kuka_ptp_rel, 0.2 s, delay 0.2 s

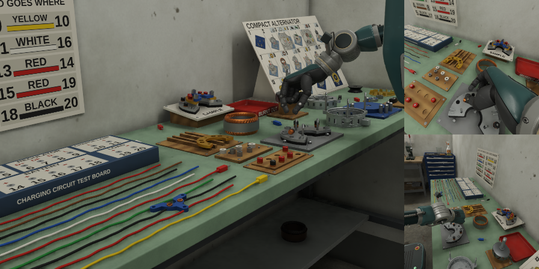R joints 78 81 -96 103 113 -31 5, 506 -272 81, -8 51 -85, 99 15 0, 2, tips 16 34 123, 16 59 124, 6 44 73, -10 40 65, -21 39 59. Torso joints 713. Base. Camera -178 815 368, 66 -71 -27, -74 -67 -4

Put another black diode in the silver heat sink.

PTP_REL {A1 -1.58, A2 -0.30, A3 -0.37, A4 -0.32, A5 0.89, A6 1.74, A7 -1.15}
GRIP(12.5)
